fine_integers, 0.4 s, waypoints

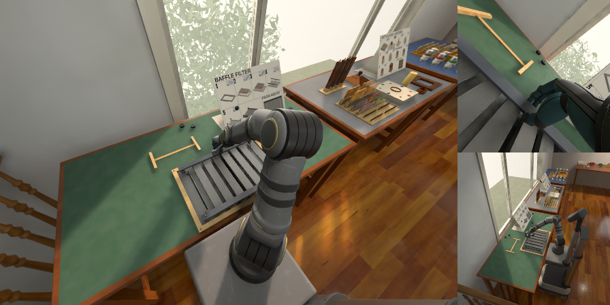R 486 -106 42, 0 0 -100, 100 -1 0, 19, tips 13 24 104, 20 55 105, 6 55 105. Base. Camera 7 119 651, 56 -33 -76, -51 -86 0
48600,-10627,4165,-22294,-22085,-52,1869,1282,2373,10440,2003,5467,10545,556,5536,10482,0,0,0

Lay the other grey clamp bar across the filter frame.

48587,-10635,4114,-22295,-22085,-52,2448,1263,2056,10468,2017,5811,10560,559,5859,10501,3,-3,0
